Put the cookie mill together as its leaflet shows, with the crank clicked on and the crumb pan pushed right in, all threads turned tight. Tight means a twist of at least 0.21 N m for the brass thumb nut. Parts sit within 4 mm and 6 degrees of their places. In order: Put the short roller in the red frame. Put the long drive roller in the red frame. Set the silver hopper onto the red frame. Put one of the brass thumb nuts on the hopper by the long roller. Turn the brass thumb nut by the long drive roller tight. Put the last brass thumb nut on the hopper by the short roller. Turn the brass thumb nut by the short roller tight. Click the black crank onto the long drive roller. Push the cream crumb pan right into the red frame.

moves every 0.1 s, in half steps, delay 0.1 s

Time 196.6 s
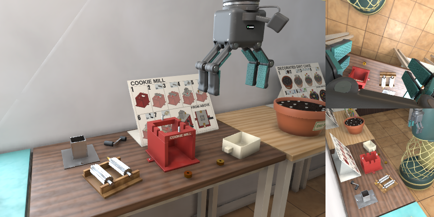C517 R536527368501600500411501454112e632468440

hold
B503500503
B511500512
B522500523
R495502503 B533501533
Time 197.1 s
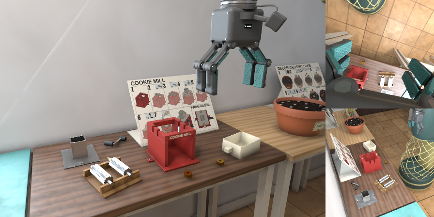C517 R532527368500600501413501451112e625468443

B543502543
R497502500 B550502550
B556503556
R497502500 B560503561
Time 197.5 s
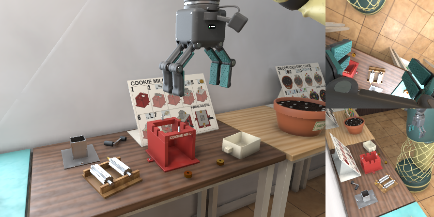C517 R512527366500600500421501438112e593468455

B563504562
B563504563
B560503559
B556503555
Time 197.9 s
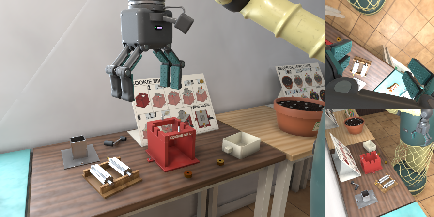C517 R488527361501600500435501424112e551468464

B549503549
B541502540
B532501530
R504498501 B521501521
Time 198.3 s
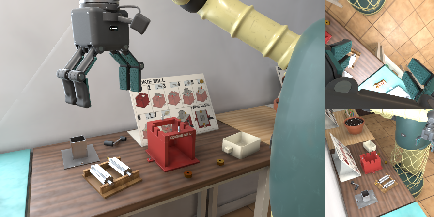C517 R473527355501600501445501417112e522468465

B510501510
hold
R504496501
hold
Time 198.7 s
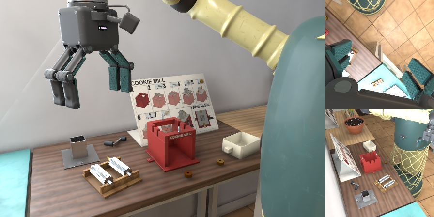C517 R471527354500600501446501416112e518468465

R497502500
hold
hold
hold
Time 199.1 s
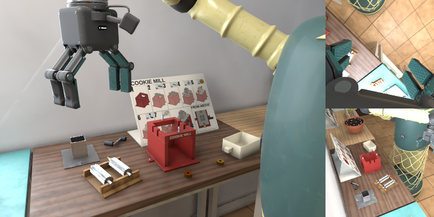C517 R471527354500600501446501416112e518468465

hold
R494514516500502500460
R490530536500504500460
R483548559500506500460
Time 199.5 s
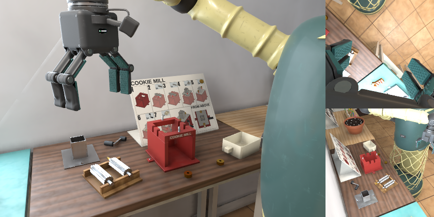C517 R470530358500600501445501417098e519470468

R478564574500508500460
R476570580500510500480
R474570581500510500500
R473572583500510500500
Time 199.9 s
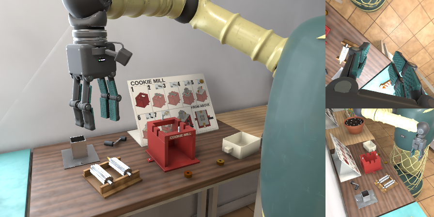C517 R464545375501600500439501421054e521479481

R476572582500510500500
R476574582500508500500
R474574581502508501500
R476574580502510501500
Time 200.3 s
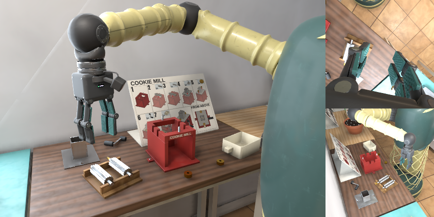C517 R459560391501600500435501424054e524486490

R476574580499510502500
R476576580499510502500
R477576575502510501500
R478578571502510501500
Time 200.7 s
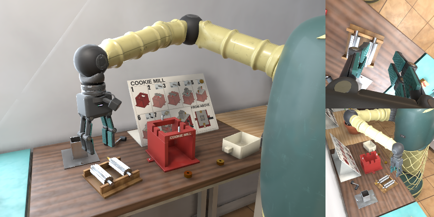C517 R454577409500600499429500430054e528496501

R480574562500508500500
R489564543500506500500
R494546519
R498524506
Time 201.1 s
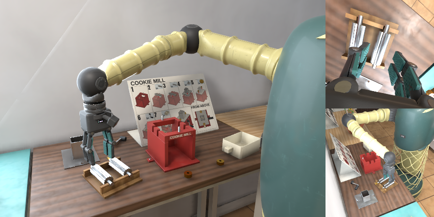C517 R450592421501600499425500434054e530505506

R500506500
hold
hold
R501518496500502500500
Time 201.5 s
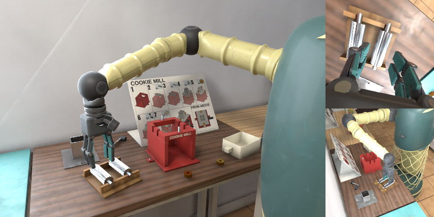C517 R450594421500600499425500434054e530507507

R502536494
R501546496500502500500
R501546498
R501538498
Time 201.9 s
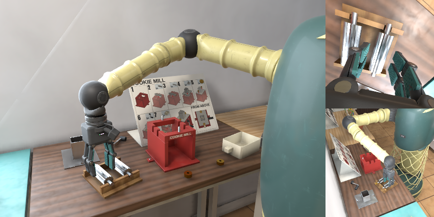C517 R450603420500600499424500435054e528511506

R501528498
R501514498
hold
hold
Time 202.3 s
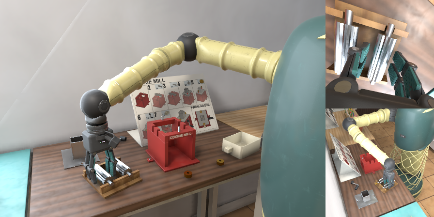C517 R450607420500600499424500435054e528513506

R500500500500500500490
hold
hold
hold
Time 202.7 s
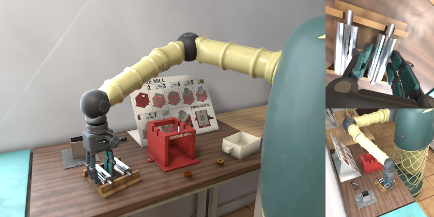C517 R450607420500600499424500435044e528513506

R500500500502500501460
R500500500502500501460
R501500498500500500466
hold
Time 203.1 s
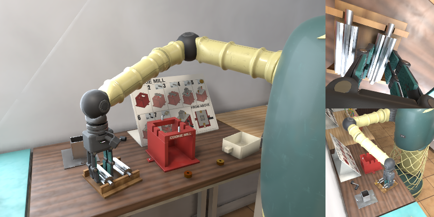C517 R450607420500600500424500435034e528513506

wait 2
R500482500
R500462500e506486502
R503446503501492498500e510482506
R512436508501480498500e516472509
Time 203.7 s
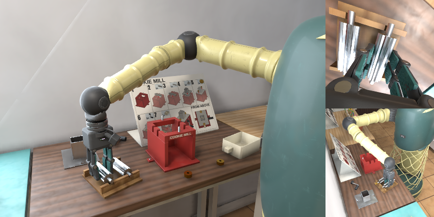C517 R450603420500600500424500435034e528511506

R530424526501464498500
R553416546503452497500
R569422561504450495500
R578432569504448495500
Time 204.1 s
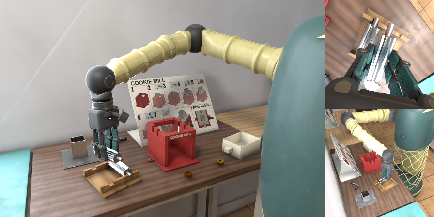C517 R457588426501600501443501418034e537504512

R583444572504446495500
R586452575505446497500
R589458578505446497500e604494557
R590466576505446497500
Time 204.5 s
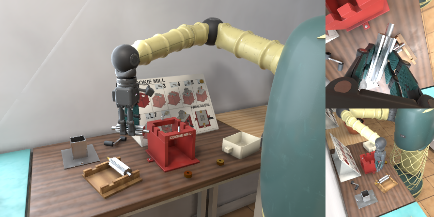C517 R475575442501600505481505402034e557497525

R592472580505446497500
R592476580507448498500
R584490574506450500500
R574504565504456498500
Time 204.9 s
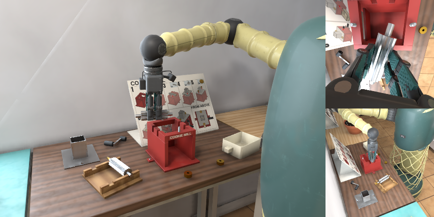C517 R495568460499600509521509403034e583498536

R547520541503472497500e565528523
R520530517501486498500
R503522503
hold
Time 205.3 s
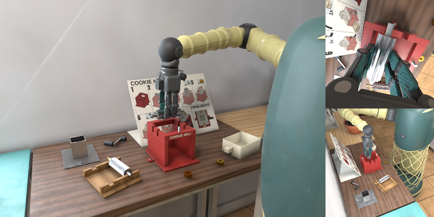C517 R505572469497599510544510411034e598503542

hold
hold
R498508499
R498516496501498498500
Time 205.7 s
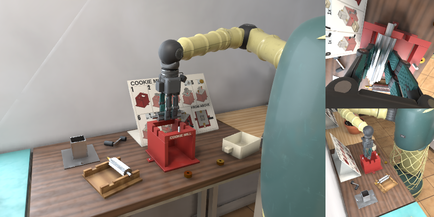C517 R506573470497599510544510411034e598504542

R498520496
R497522497
R498526499
R501528498
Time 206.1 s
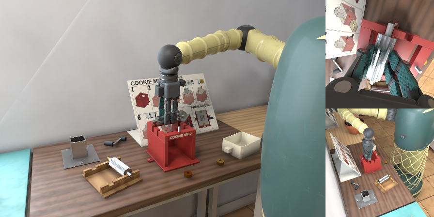C517 R505579469498599510545510411034e596506542

R501528498
R498528499
R498522499
R500516500e502514504
